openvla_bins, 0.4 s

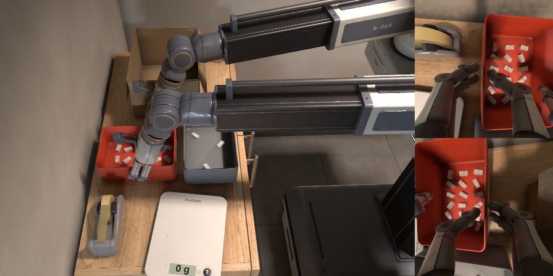R -155 -30 1036, -38 70 60, -9 -67 73, 13, tips 0 -15 146, 12 16 147, -12 16 147. L -179 75 950, -39 54 74, -1 -81 58, 13, tips 0 15 146, 12 -16 147, -12 -16 147. Camera 849, 0 -63 -77

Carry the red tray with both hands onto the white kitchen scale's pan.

128 136 137 128 128 128 0 128 134 128 128 123 128 128 123 128 128 136 137 128 128 128 1 128 122 128 128 133 128 128 133 128
